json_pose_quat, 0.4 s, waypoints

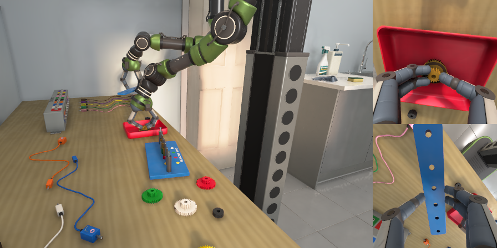R 424 -368 145, -2 1 -100, -77 64 2, 33, tips 0 -26 145, 12 25 146, -12 25 146. L 427 -135 13, -7 -1 -100, 100 0 -7, 13, tips 0 15 129, 12 -15 131, -12 -15 131. Base. Camera 649 807 374, -38 -86 -33, -92 40 2
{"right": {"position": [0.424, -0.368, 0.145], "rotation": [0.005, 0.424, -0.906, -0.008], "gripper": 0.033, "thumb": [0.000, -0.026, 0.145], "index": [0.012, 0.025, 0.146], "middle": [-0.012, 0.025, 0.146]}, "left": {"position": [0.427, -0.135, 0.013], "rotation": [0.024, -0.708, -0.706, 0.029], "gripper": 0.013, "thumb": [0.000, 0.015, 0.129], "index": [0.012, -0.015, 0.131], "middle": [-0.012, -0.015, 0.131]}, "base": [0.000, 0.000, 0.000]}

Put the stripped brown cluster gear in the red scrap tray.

{"right": {"gripper": 0.018, "thumb": [0.000, -0.006, 0.138], "index": [0.012, 0.008, 0.141], "middle": [-0.012, 0.007, 0.140]}, "left": {"position": [0.427, -0.135, 0.023], "rotation": [0.024, -0.705, -0.709, 0.029], "gripper": 0.016, "thumb": [0.000, 0.017, 0.129], "index": [0.012, -0.017, 0.131], "middle": [-0.012, -0.017, 0.131]}}
